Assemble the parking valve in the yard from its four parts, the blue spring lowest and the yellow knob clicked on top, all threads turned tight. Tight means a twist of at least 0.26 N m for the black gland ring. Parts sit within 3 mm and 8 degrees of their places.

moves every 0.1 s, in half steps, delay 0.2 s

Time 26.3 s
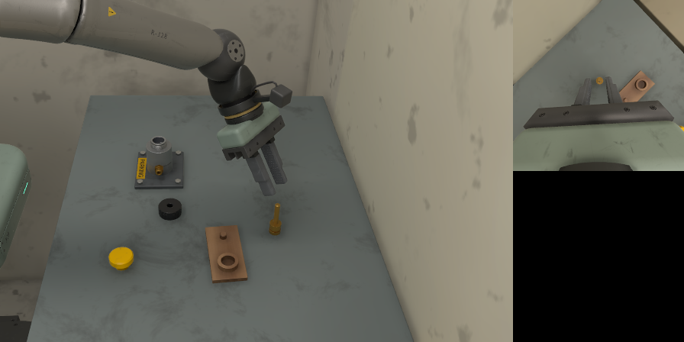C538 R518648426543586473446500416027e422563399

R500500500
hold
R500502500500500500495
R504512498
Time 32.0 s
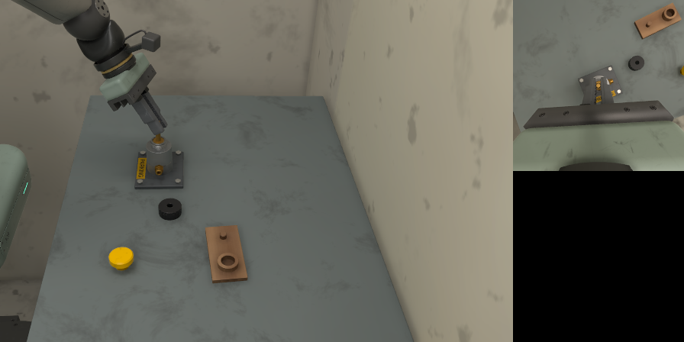C538 R466647464551586490480500402008e386544416

R500518500
R500522500
R500500500
hold
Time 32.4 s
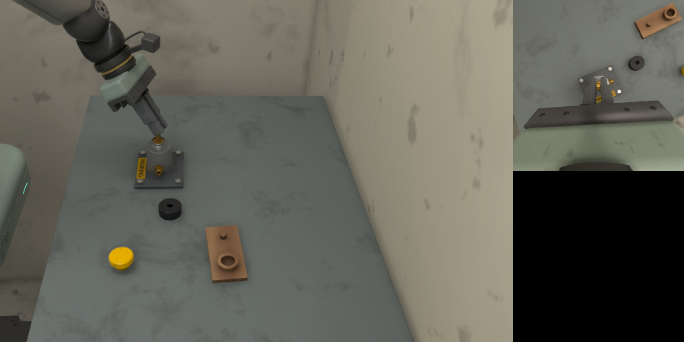C538 R466647464551585489480500402008e386544417

hold
hold
hold
hold
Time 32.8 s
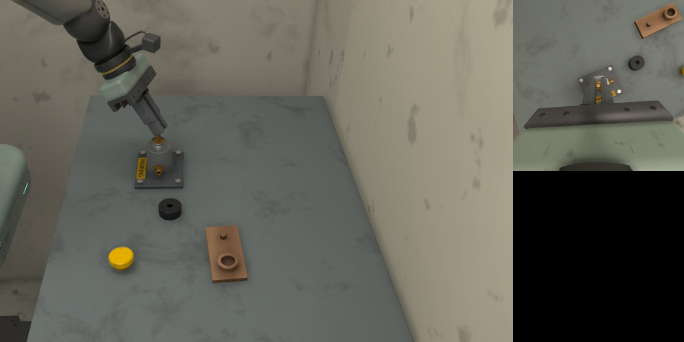C538 R466647464550586490480500402008e386544416

R500500500500500500516
hold
hold
hold
R500490500501502502534
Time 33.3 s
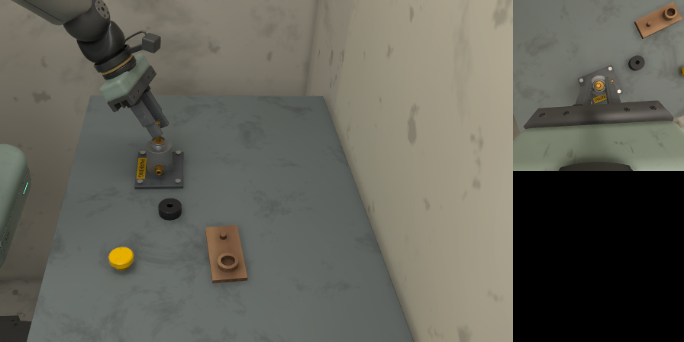C538 R466647464550586490480500402024e386544416

R501474497504508507500
R502462486505512513500
R505458470504516516500
R509472455505518520500e511514456
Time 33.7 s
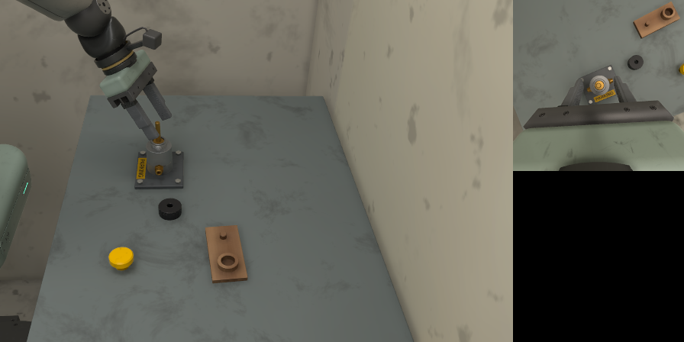C538 R466643463547588489476500403058e387546410

R512500444507522523500e519514466
R514526439509524522500
R512538444509522522500
R512544449512522523500
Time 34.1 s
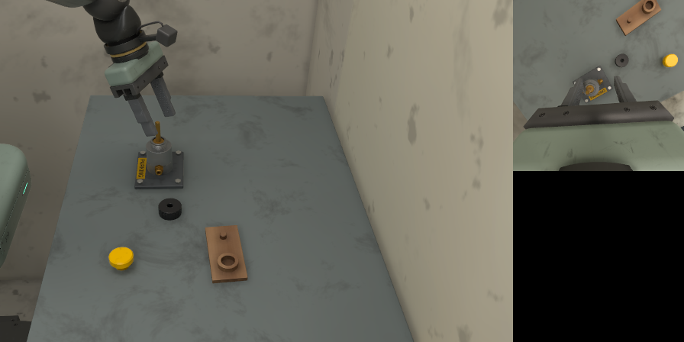C538 R469641451528595488460500409058e390549403

R511550452514524522500
R511554454513524521500
R511558456512522519500
R510554466512518514500
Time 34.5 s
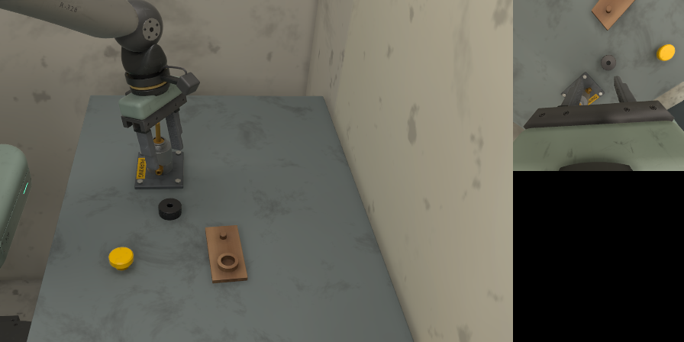C538 R471650441511599493446500416058e399554396

R505540479509512509500
R502524490503506505500
hold
R500502500500500500500
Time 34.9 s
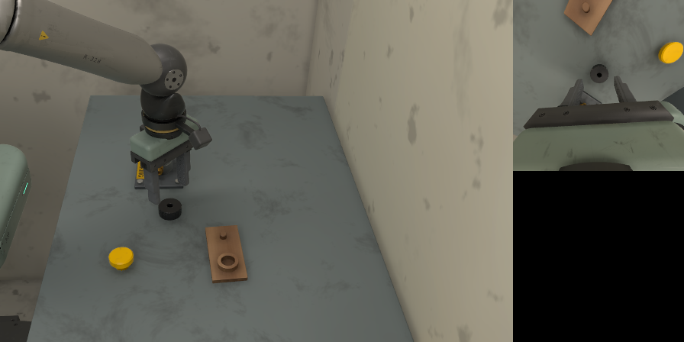C538 R473661435501600500436500423058e406560390

hold
hold
R500510500500500500495
R500522500
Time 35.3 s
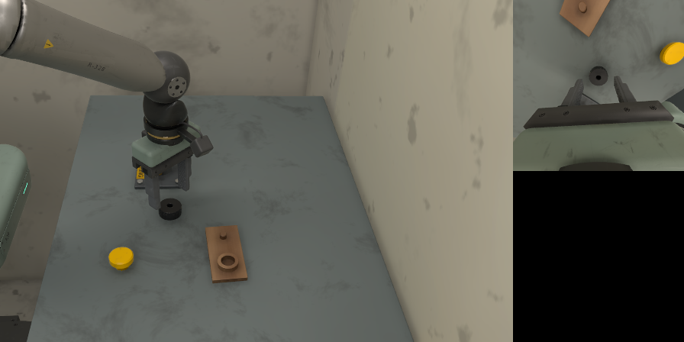C538 R473661435500600500436500423058e407560390

R500528500
R498530501
R500526500
R500518500
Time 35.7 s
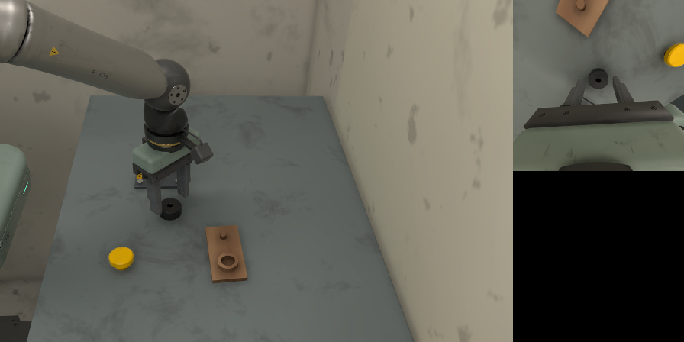C538 R473666434500600500436500423053e410562389

R500510500
hold
R500500500
R500500500500500500483
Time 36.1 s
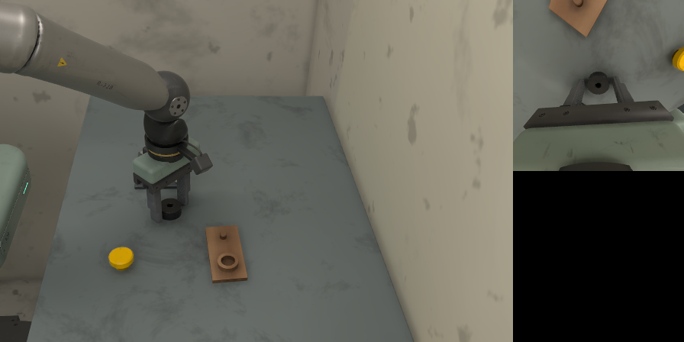C538 R473670434500600500436500423053e411563388

hold
hold
R500500500500500500495
hold
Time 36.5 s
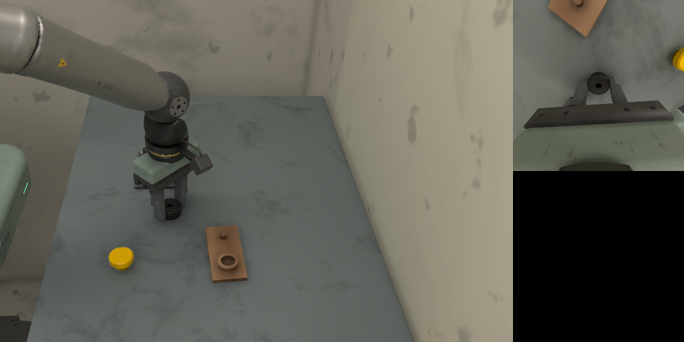C538 R473670434500600500436500423038e411563388

hold
R498482501500496500500
R499462503500490500500
R499442507500482500500
R497428513500474500500
R493424521500470500500
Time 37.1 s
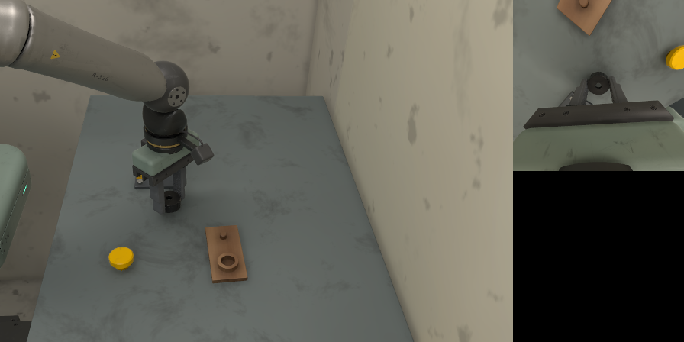C538 R473662435500600500442500418038e407562388

R491426531501468502500
R489432544501468502500
R486442552500468500500
R484452562500468500500e505490520
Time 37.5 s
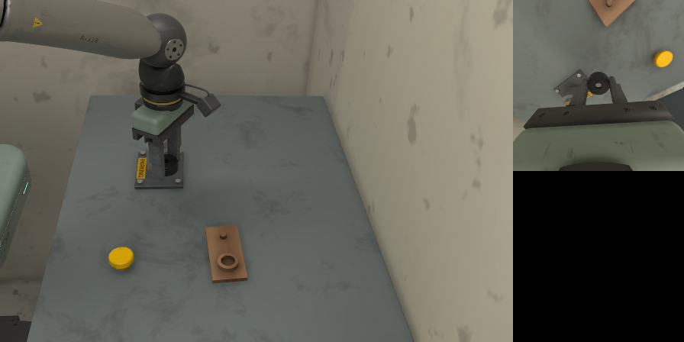C538 R470644444500600500466500406038e403560388

R481462568500468500500
R480478571500470500500
R482494567500476500500
R489510548500484500500
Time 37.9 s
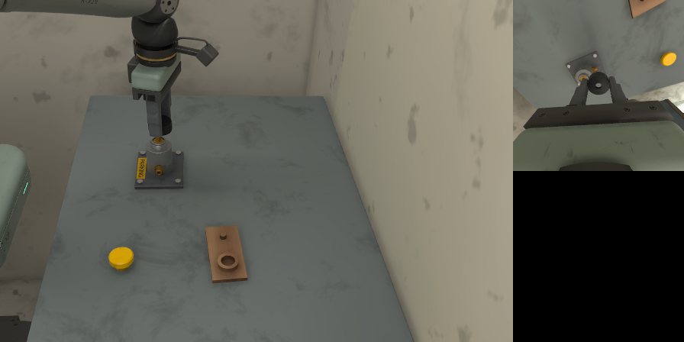C538 R466637459500600500490500401038e405558393

R493518526501490502500
R497512508
R499504503502498499500
hold
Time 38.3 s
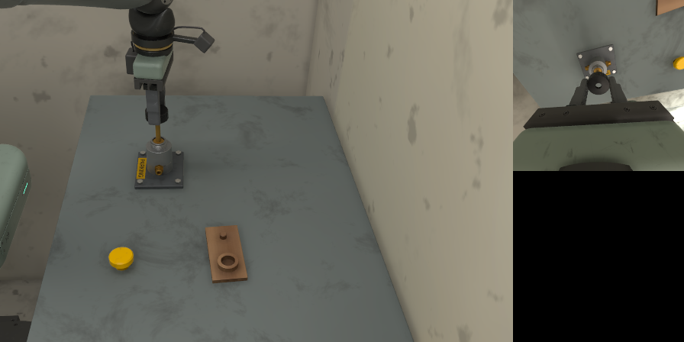C538 R464639464500600500496500400038e410558396

hold
R502516499
R502532499
R502538499
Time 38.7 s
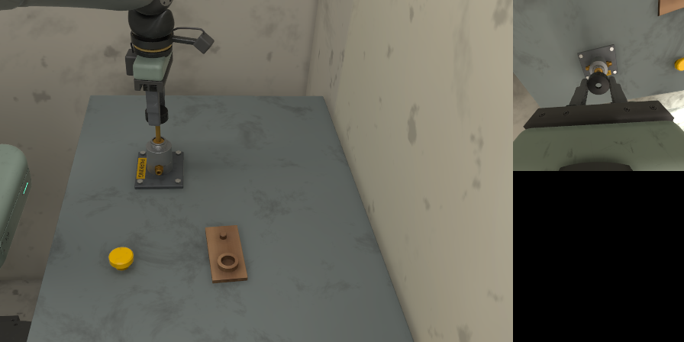C538 R464641464500600501497501400038e410559395

R501538502
R501534502
R500530500
R500524500
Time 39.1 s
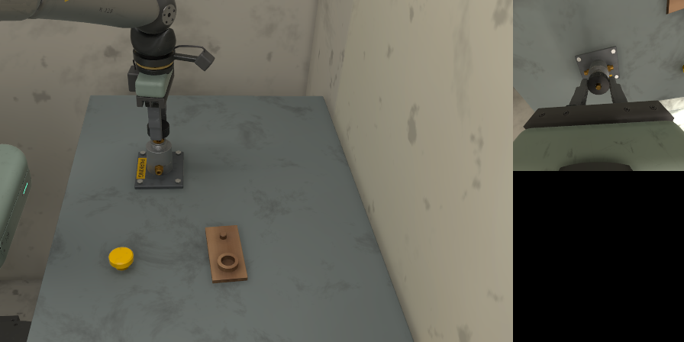C538 R465649464500600500497500400038e413560396

R500518500
hold
R499504498
hold
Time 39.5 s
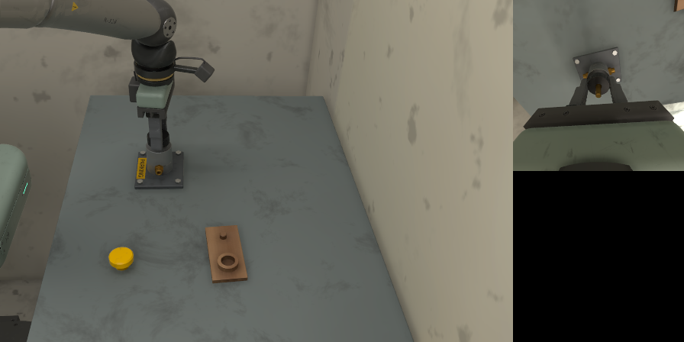C538 R465653464500600501497501400038e415561396

hold
R500504500498528501500
R500504500498560501500
R500504500500584500500
R500504500500598500500
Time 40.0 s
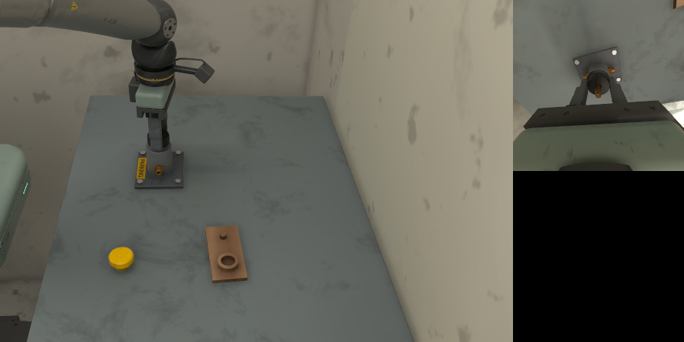C538 R465653464500600500482500402038e413558399

R500504500498604501500
R500504500500606500500e468466565
R501504502500606500500
R501504502500608500500
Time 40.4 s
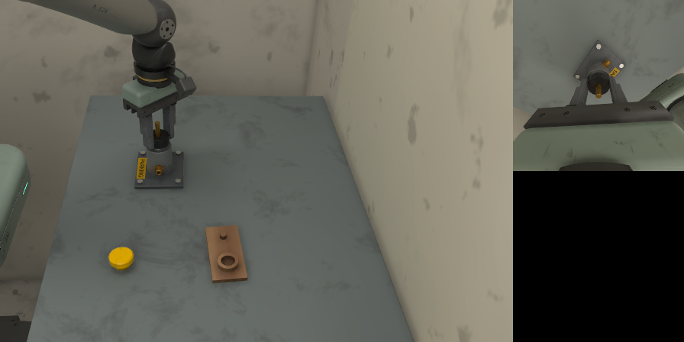C538 R465653464500600500420500440038e405550412

R501504502500606500500e480484553
R501504502500606500500
R504504503500606500500
R504504503501606502500
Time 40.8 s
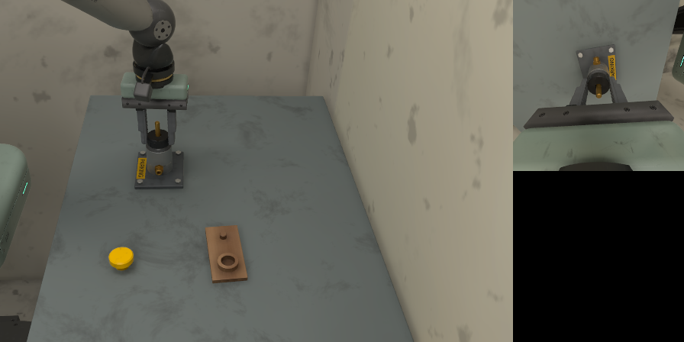C538 R464653464501600500401501516038e400546423

R504504503501606502500
R504504503500606500500e504500503
R505504502502606499500
R505504502502606499500e504502498
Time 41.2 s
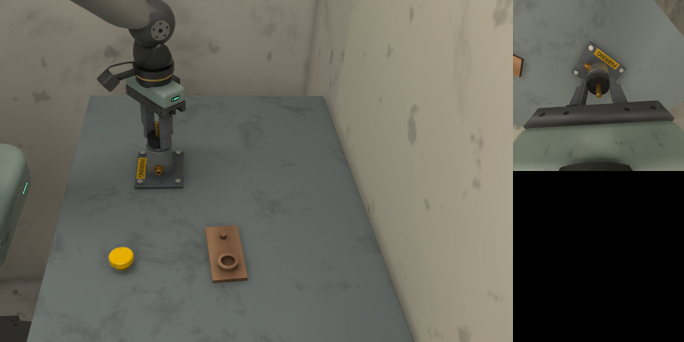C538 R464653464500600499452500588038e398545426

R505504502500608500500e505504493
R504504500502608499500e505502493
R506504499502606499500
R506504499500606500500e504500500
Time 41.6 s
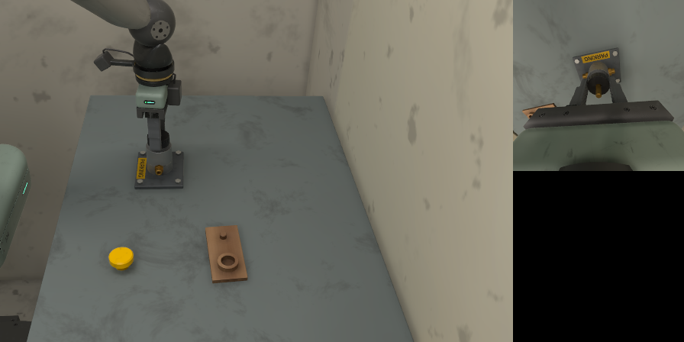C538 R464653464500600500522500598038e399545426

R505504497500606500500e504502494
R505504497502606499500
R505504497499606498500e502500499
R504504498499604498500e504502494
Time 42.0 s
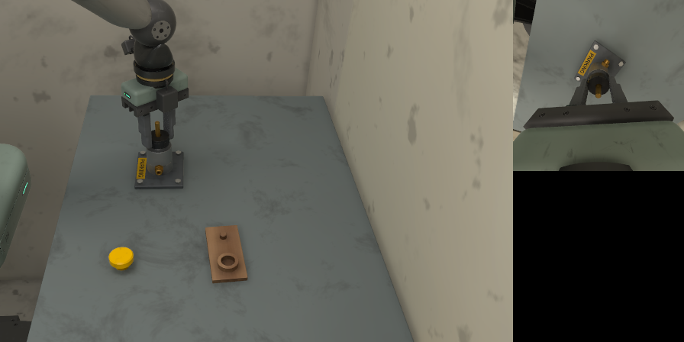C538 R464653464500600500585500552038e399545427

R503504496500592500500
R503504496500572500500
R503504496499540498500
R503504496500514500500
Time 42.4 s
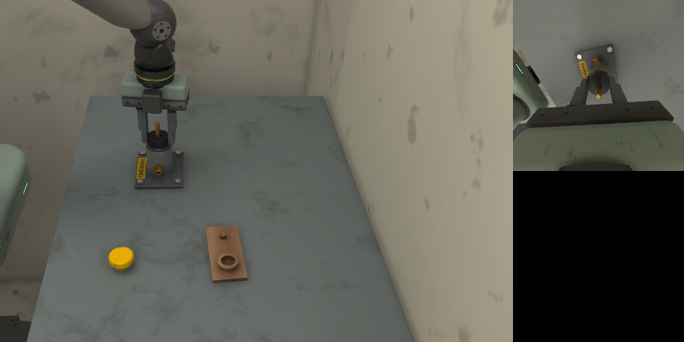C538 R464653464500600500599500483038e399545427

R501504497500504500500
hold
R500500500500500500500
hold
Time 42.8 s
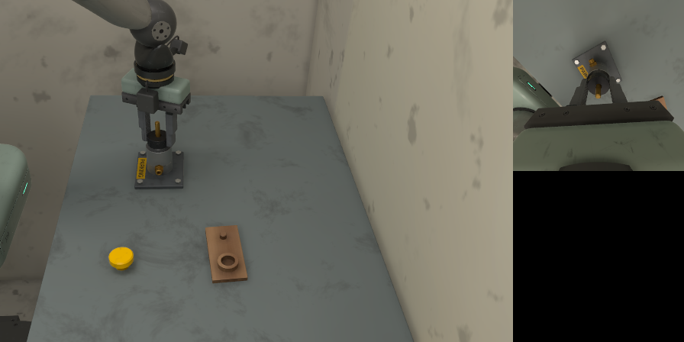C538 R464653464500600500596500471038e398545427

hold
hold
R500500500500500500511
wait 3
R502500499500498500500
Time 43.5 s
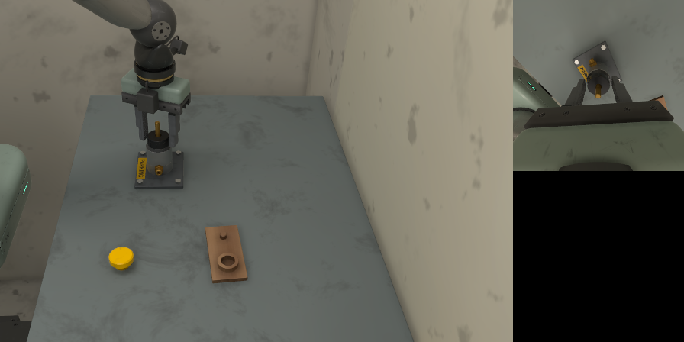C538 R464653464500600500596500472049e398545427

R501502497500476500500
R501504497499450498500
R499502498499426498500
R500500500500408500500e511506477
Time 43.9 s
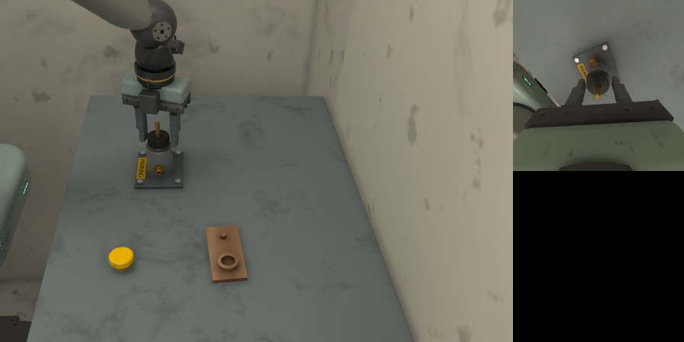C538 R465654464501600500600499498049e399546426

R500500500500402500500
R500500500500400500500
R500500500500400500500
R502500499500400500500
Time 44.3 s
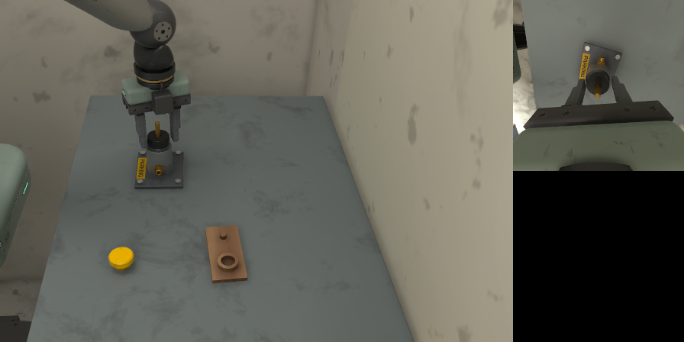C538 R464654464500600500574500567049e402547419

R500500500500400500500
R500500500500400500500
R500500500500400500500
R500500500500402500500
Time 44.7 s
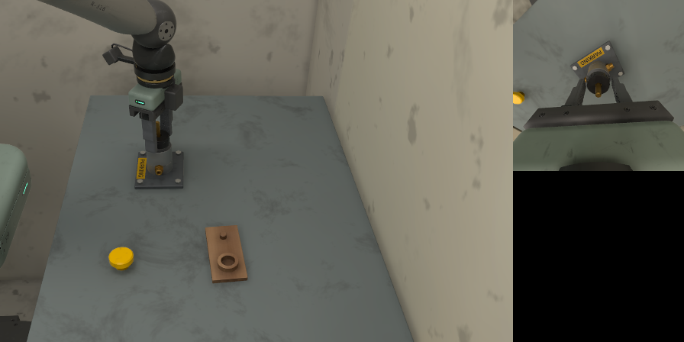C538 R465654464500600500515500599049e408553407

R500500500500402500500
R500500500499400498500
R500500500499400498500
R500500500498400501500
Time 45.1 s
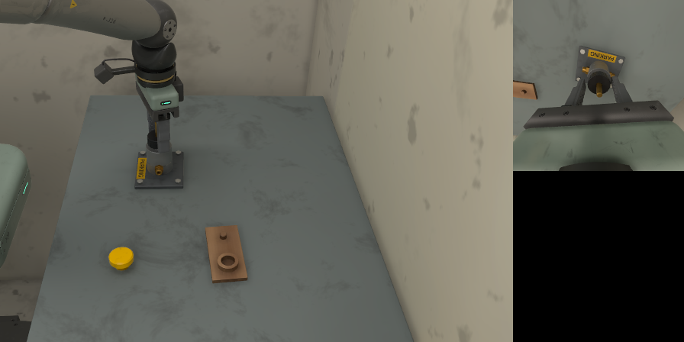C538 R465653464500600500442500581049e416562395

R500500500498400501500e539554458
R498500501500400500500
R498500501500402500500
R500500500500402500500e535556471
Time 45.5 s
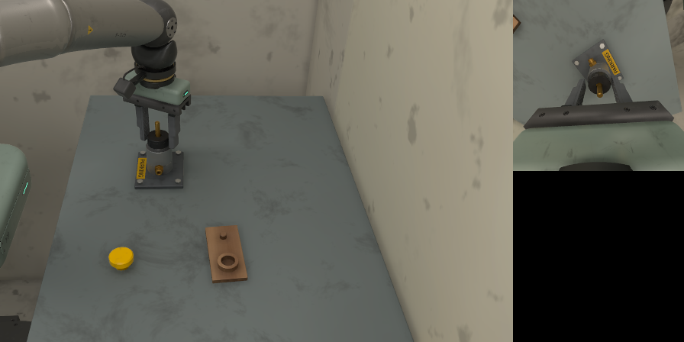C538 R465653464500600500401500517049e424573386

R500502500500400500500
R500502500500400500500
R500500500500412500500e528548484
R500500500500428500500
